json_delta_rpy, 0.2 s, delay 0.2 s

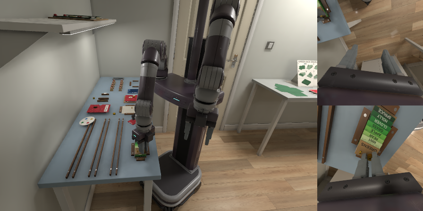R 422 133 45, -1 0 -100, -100 -6 1, 13. L 349 349 220, 1 0 -100, -49 87 -1, 62. Base. Camera 765 575 586, -61 -64 -48, -74 67 6

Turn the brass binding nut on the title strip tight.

{"right": {"position": {"x": 0.9, "y": -0.5, "z": 0.0}, "rotation": {"roll": -0.5, "pitch": -0.1, "yaw": -25.6}, "grip": 0.09}}
